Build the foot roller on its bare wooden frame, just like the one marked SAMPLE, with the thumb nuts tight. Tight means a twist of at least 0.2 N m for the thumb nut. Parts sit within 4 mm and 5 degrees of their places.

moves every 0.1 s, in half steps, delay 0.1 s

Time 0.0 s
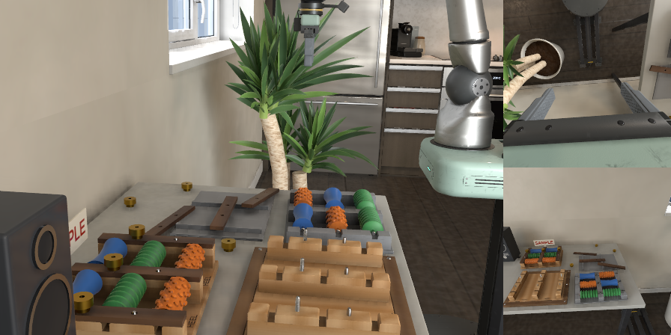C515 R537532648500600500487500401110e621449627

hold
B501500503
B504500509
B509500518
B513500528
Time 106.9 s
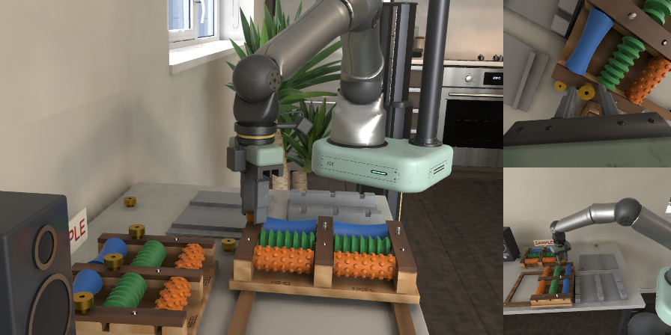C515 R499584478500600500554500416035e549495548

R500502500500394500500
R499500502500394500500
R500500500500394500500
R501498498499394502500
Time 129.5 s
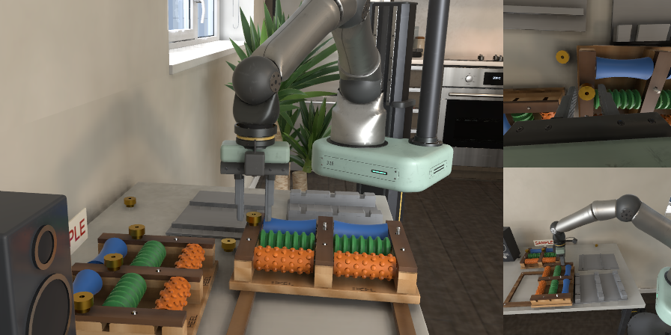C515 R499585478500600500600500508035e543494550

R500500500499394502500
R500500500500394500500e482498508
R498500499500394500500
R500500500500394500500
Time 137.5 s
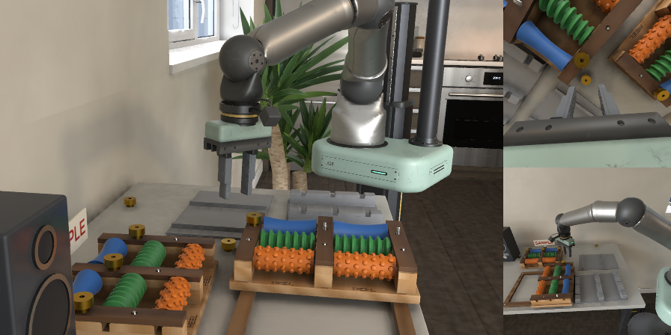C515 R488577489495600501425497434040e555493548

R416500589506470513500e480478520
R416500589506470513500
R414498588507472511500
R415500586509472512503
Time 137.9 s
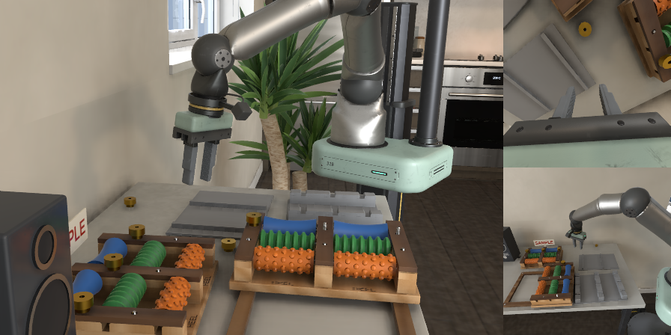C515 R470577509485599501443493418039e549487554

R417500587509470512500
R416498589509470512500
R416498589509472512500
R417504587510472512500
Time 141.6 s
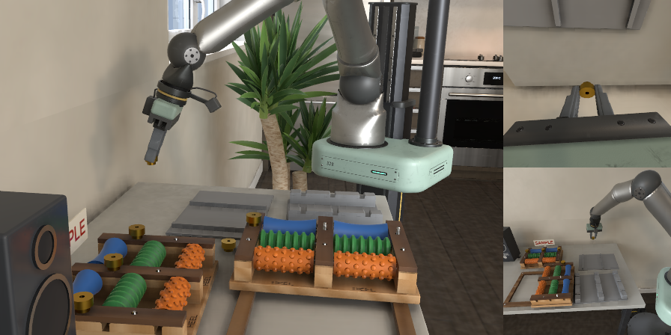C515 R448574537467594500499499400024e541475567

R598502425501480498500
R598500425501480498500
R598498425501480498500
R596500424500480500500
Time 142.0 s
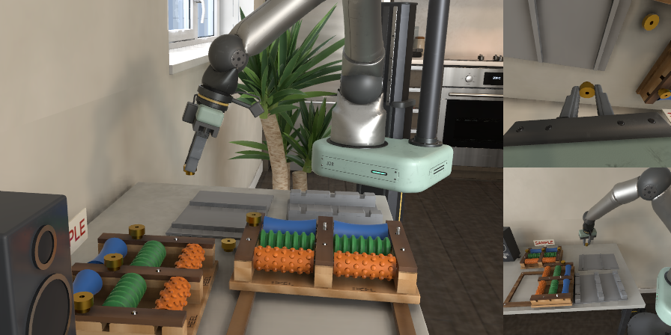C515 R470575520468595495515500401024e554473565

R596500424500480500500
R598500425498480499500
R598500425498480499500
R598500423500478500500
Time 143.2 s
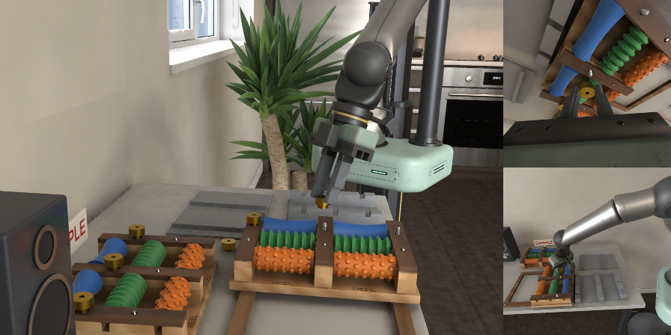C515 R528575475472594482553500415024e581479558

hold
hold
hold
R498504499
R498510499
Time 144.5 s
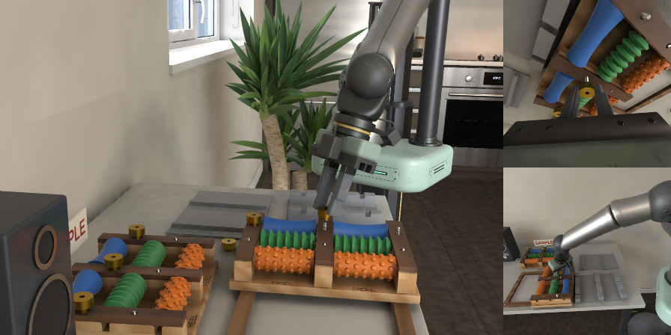C515 R528580474472594482554500416024e581481556

R500510500
R500510500
R500510500
R500510500
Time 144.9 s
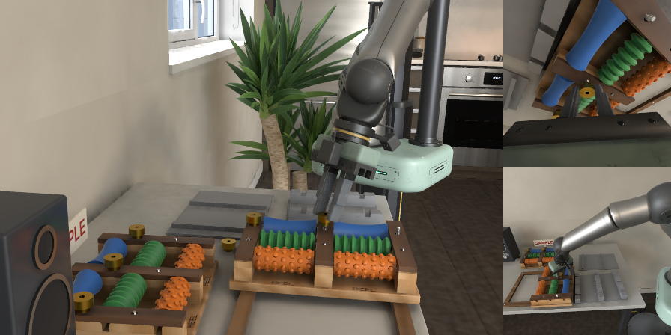C515 R528582474472594482554500416024e581482555

R500506500
hold
hold
R500500500
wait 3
R500500500500500500511
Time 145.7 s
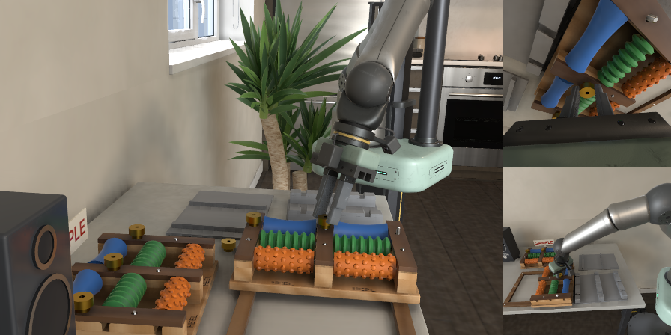C515 R528583474472594482554500416024e581483554

hold
hold
hold
R500500500501500496500
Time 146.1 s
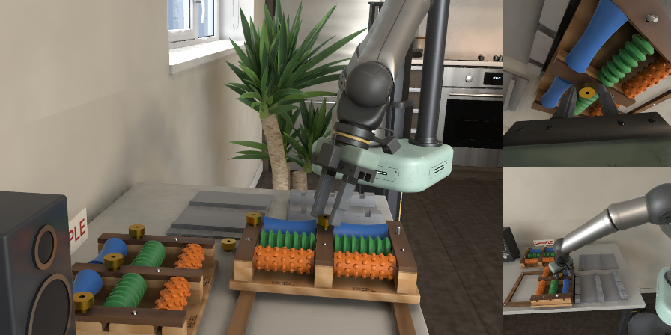C515 R528583474472594482554500416035e581483554

R500500500507500488500
R500500500515500478500
R499500502519500471500
R500500500518500468500
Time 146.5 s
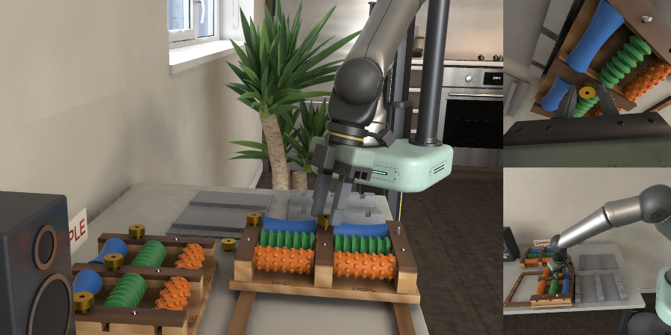C515 R528583474483598490554500416035e575484553

R500502500516498474500
R502504501511498483500
R502502501505500491500
hold
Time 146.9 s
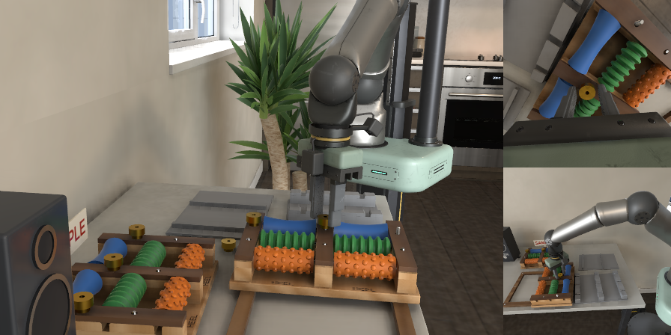C515 R528584475500600500554500416035e565488550

hold
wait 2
R500502500500460500500
R500502500500418500500
R497500501500404500500
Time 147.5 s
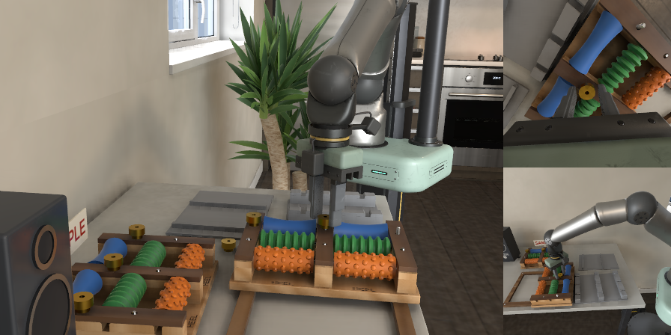C515 R529584474500600500565500424035e563489550

R500498500500404500500
R500498500500404500500
R500500500498404499500
R500500500498404499500
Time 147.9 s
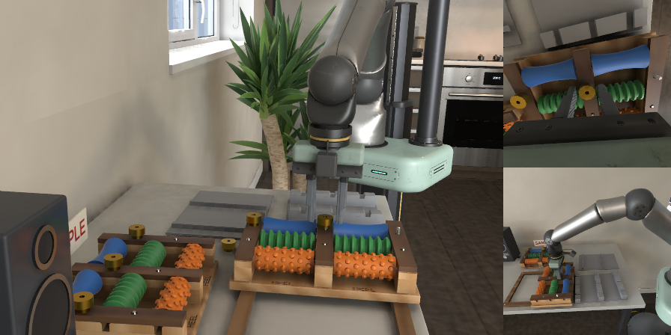C515 R528584475500600500599500488035e557487551

R500500500500404500500e483498505
R500500500500406500500
R500500500500404500500
R497500501500404500500
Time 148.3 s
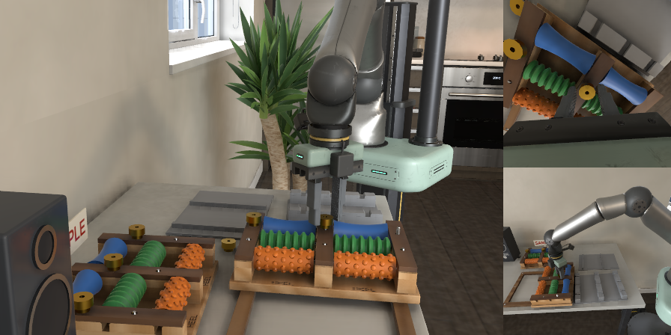C515 R529584474501600500581499558035e552486553

R500500500500404500500
R500500500498404499500
R500500500498406499500
R500500500499404502500
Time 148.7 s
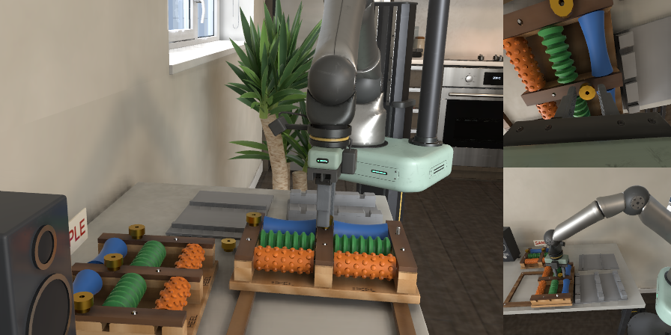C515 R528584474501600500520500598035e546487554

R502500501500404500500
R500500500500404500500
R498500499500412500500
R500502500500446500500
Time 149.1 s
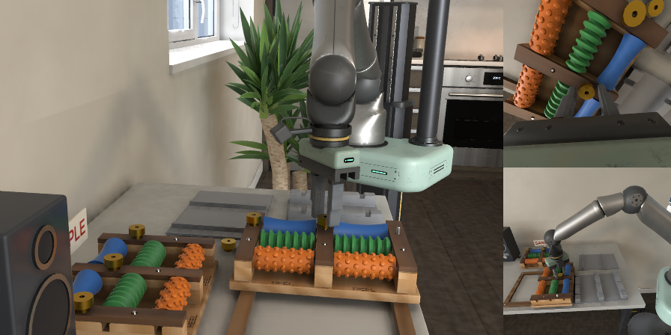C515 R528583475500600500448500585035e540487556

R500500500
hold
R500500500500500500465
hold
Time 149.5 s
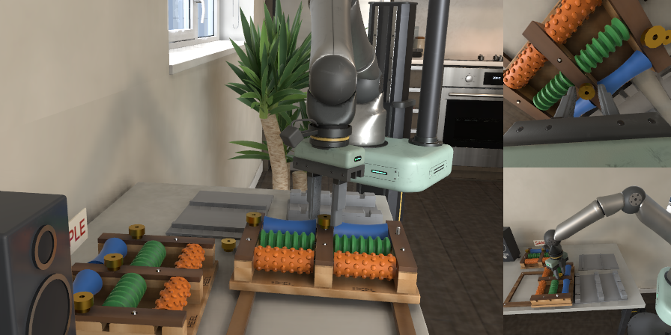C515 R528584475500600500429500570035e538488556

hold
R500500500
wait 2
R500500500500544500500
R500500500500588500500e528494493
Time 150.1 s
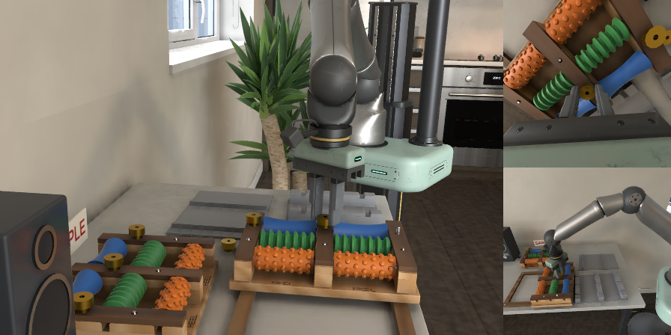C515 R528584474500600500429500570026e538488556

R500500500500602500500
R500500500500602500500
R500500500500602500500
R500500500500602500500
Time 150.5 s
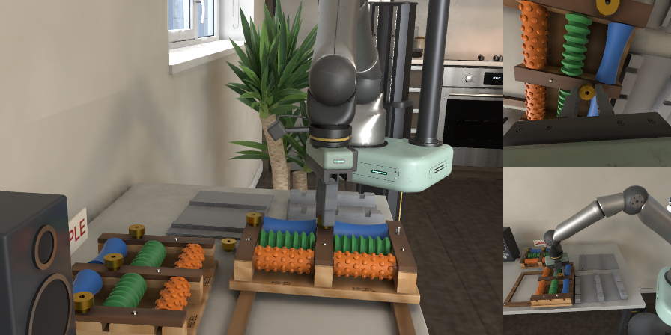C515 R528584475500600500494500600026e544487555

R500500500500602500500
R500500500500602500500
R500500500500602500500
R500500500500602500500e533502491
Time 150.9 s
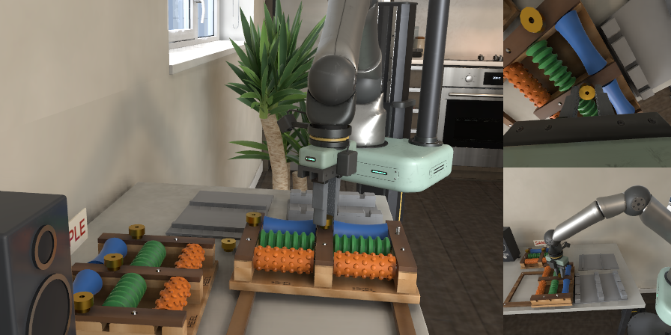C515 R528584475500600500567500574026e550486553

R500500500500602500500
R500500500500600500500
R500500500500600500500
R500500500501602498500
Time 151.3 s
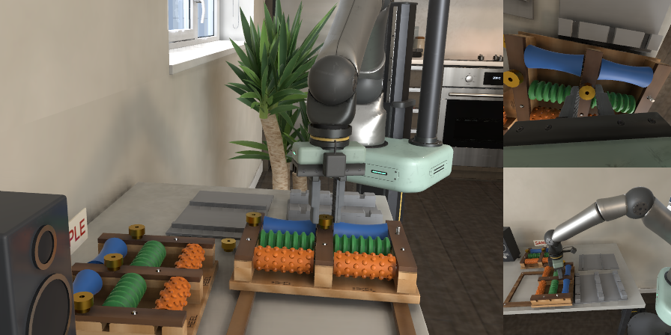C515 R528584475500600500600500495026e558487551

R500500500501602498500
R500500500500602500500
R500500500500602500500
R500500500501602498500e529512490
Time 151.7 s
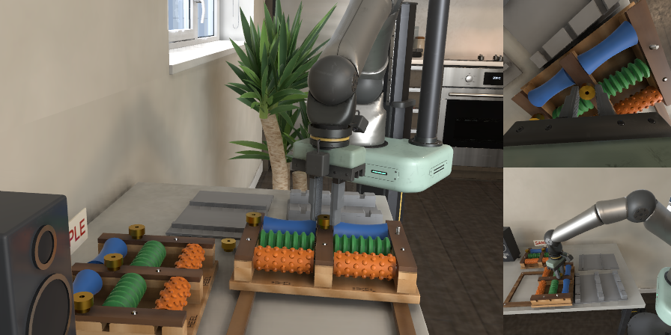C515 R528584475500600500573500432026e562488550

R500500500500602500500
R500500500500602500500
R500500500500602500500
R500502500500602500500
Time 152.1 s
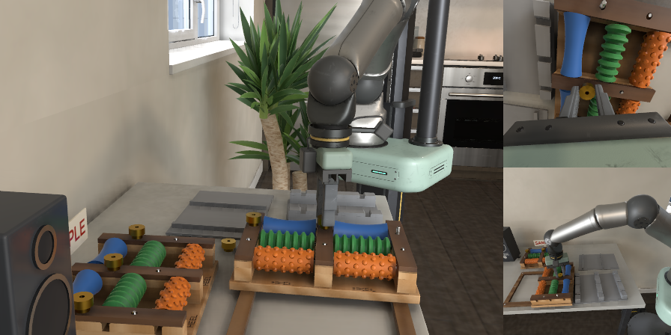C515 R528584475501600500503500400026e568491548

R500502500500602500500
R500502500500602500500
R500502500500600500500
R500502500500600500500
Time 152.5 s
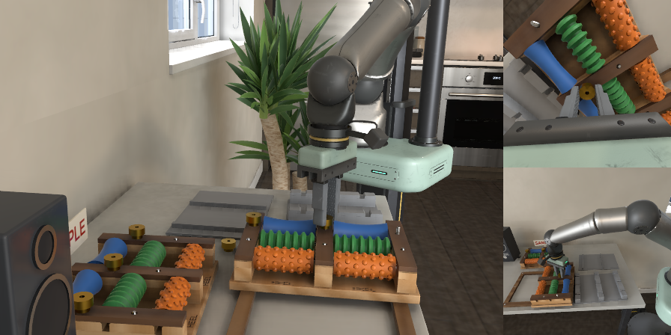C515 R528584475501600500430500428026e573493546

R500502500502602501500e527522491
R500502500502596501500
R500500500500558500500
hold
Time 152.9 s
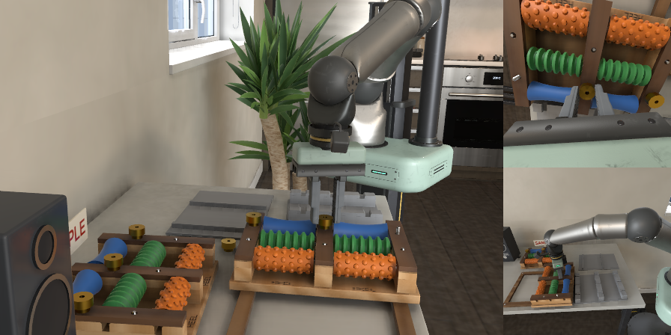C515 R528584474500600500400500496026e578497545

R500500500500502500500
hold
R500500500500500500510
hold
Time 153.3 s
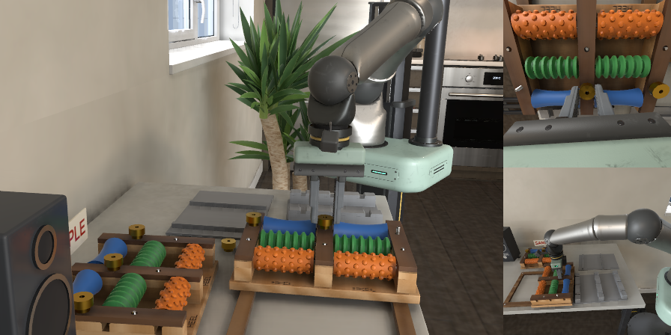C515 R528584474500600500400500505026e579497545

hold
hold
R500500500500492500500
R500500500500454500500
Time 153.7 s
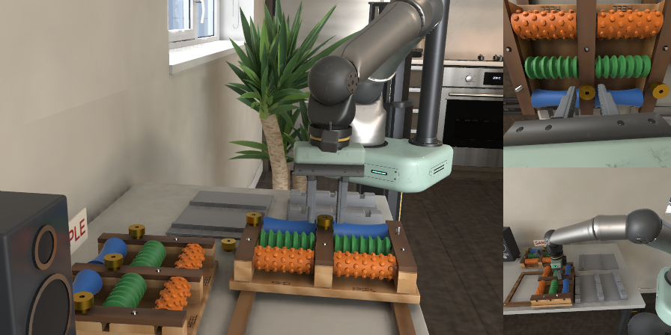C515 R528584474500600500400500502036e579497545

R500500500500416500500
R500500500500400500500
R500500500500396500500e481488506
R500500500500396500500
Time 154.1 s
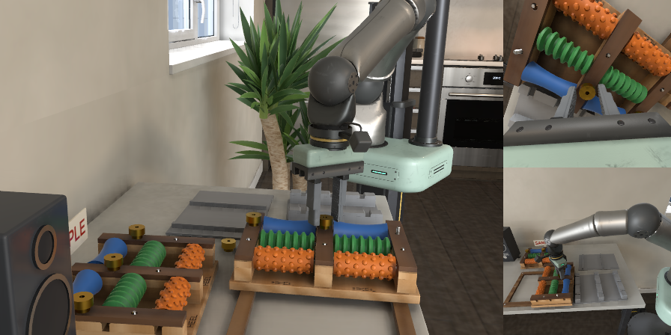C515 R529584475500600500417500444036e575495546

R500500500500396500500
R499500502500396500500
R500500500500396500500
R500500500500396500500
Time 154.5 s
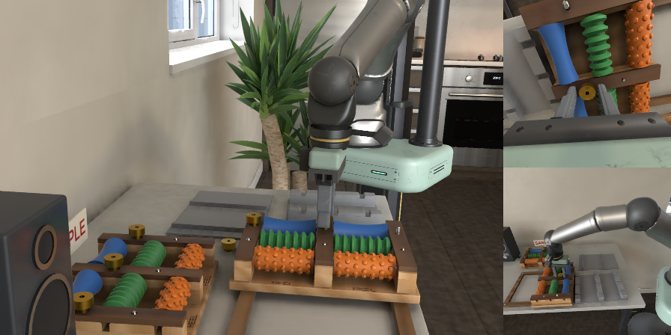C515 R528584475500600500484500401036e570492548

R500500500500398500500
R500498500500398500500e478490507
R500500500500396500500
R500500500500396500500
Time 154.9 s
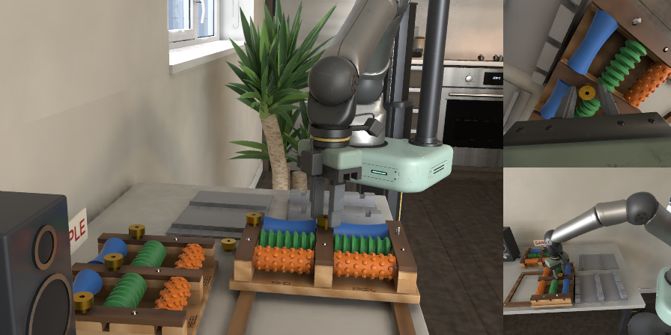C515 R529584475500600500560500420036e565489549

R498500499500396500500
R500500500500396500500
R500500500500398500500
R500500500500398500500
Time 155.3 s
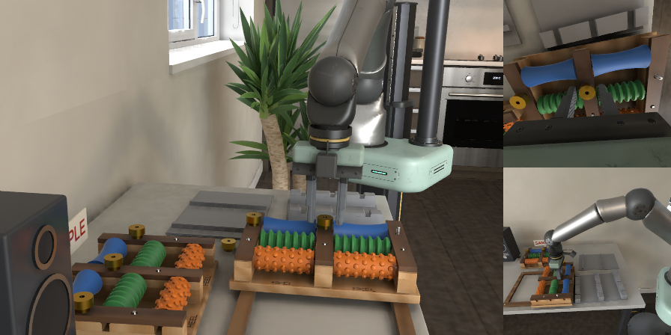C515 R528584475500600500599500488036e558487551

R500500500500396500500e479498505
R500500500500396500500
R500500500500396500500
R497500501500396500500
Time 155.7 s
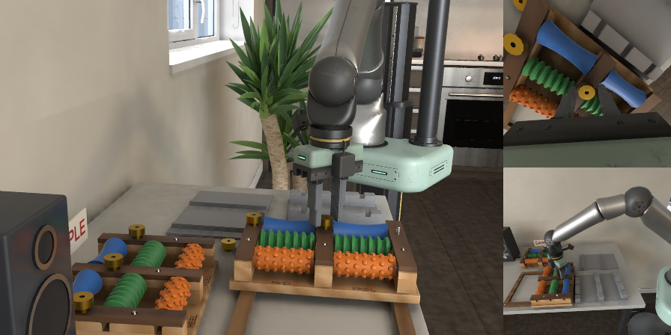C515 R529584474500600500577500564036e553487553

R500500500500396500500
R502500501500398500500
R500500500500396500500
R500500500500396500500
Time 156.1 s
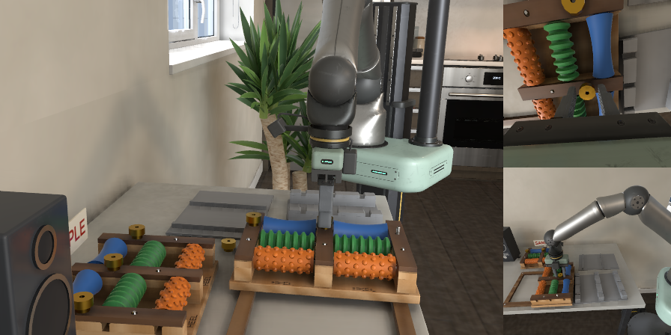C515 R529584475500600500507500600036e546487554

R500500500498404499500
R500500500498442499500
R500500500500482500500
hold
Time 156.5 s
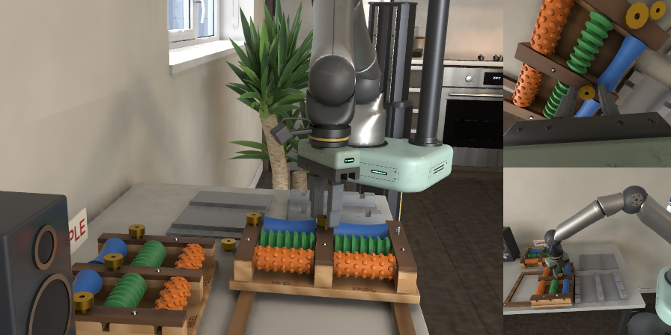C515 R528584475500600500453500588036e540487556

R500500500500500500464
hold
hold
hold
hold
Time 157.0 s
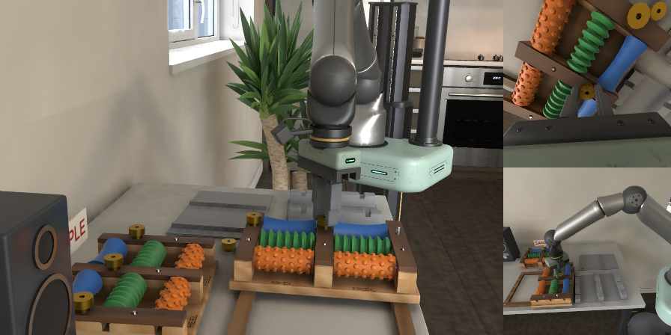C515 R528584475500600500452500588024e540487556

hold
R500500500500546500500
R500500500500590500500e531496492
R500500500500602500500
R500500500501604498500
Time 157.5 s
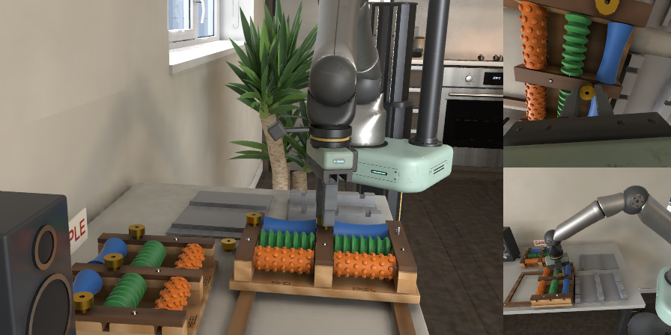C515 R528584475500600500495500600024e544487555

R500500500501604498500
R500500500500604500500
R500500500500604500500
R500500500500604500500
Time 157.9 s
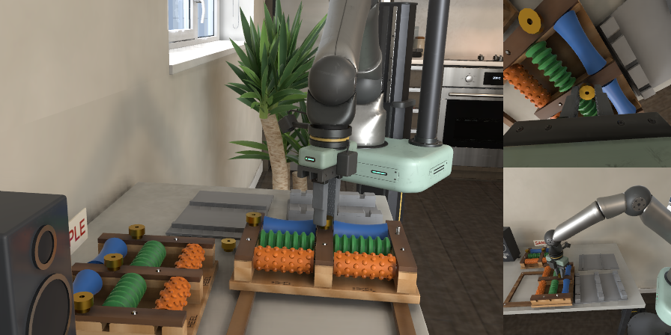C515 R528584475500600500576500565024e551486553

R500500500501604498500
R500500500501602498500e529504490
R500500500500602500500
R500500500500604500500
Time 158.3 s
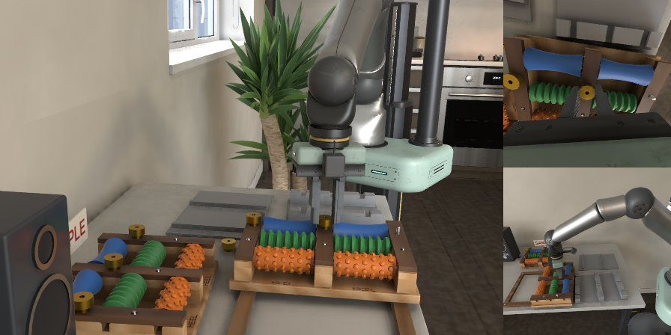C515 R528584475500600500600500501024e556487552

R500500500501604498500
R500500500501604498500
R500500500501604498500
R500500500500604500500
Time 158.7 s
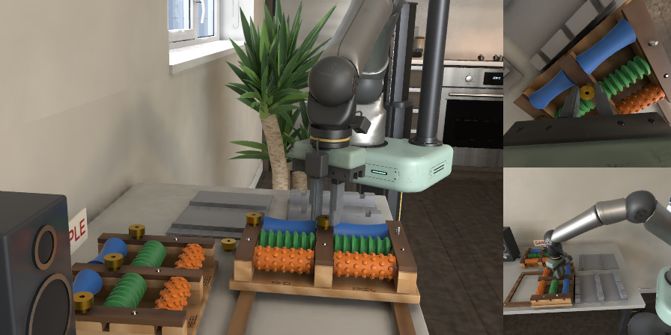C515 R528584475500600500569500428024e562488550

R500500500500604500500
R500502500500604500500e529514490
R500500500500604500500
R500500500500604500500
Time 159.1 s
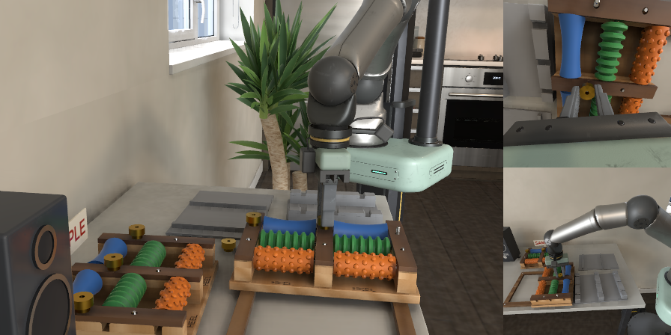C515 R528584475500600500496500400024e568491548

R500500500500604500500
R500502500500604500500
R500502500500602500500
R500502500500602500500e526518493
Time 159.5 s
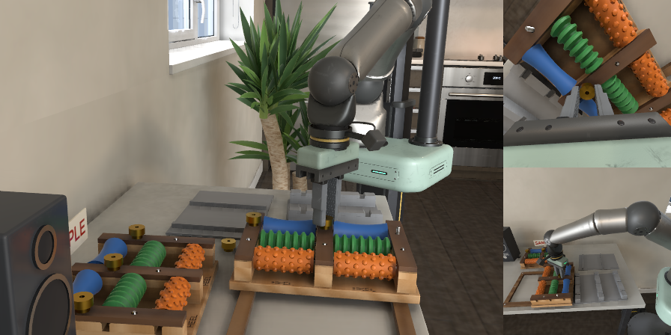C515 R528584475500600500425500434024e573494546

R500502500500604500500
R500500500500598500500
R500500500500560500500
hold
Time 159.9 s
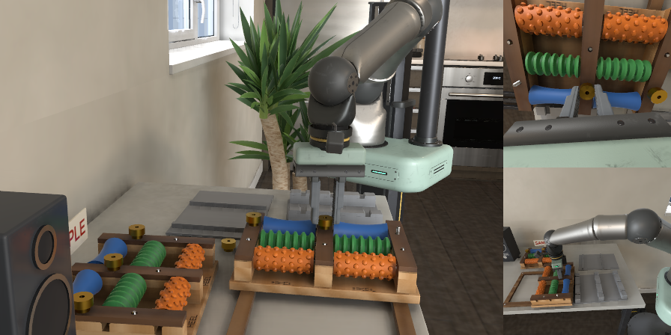C515 R528584475500600500400500501024e578497544

hold
hold
R500500500498500499511
hold
hold
